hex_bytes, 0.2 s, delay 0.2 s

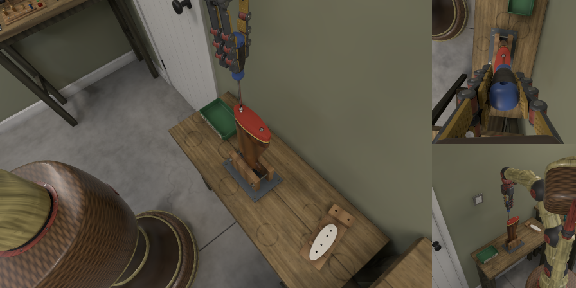R -3 308 381, 1 100 1, 70 -1 72, 30. Base. Camera 813, -12 86 51, 99 13 0

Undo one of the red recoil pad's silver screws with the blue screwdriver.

80080080080E80AD6FFFF800800800
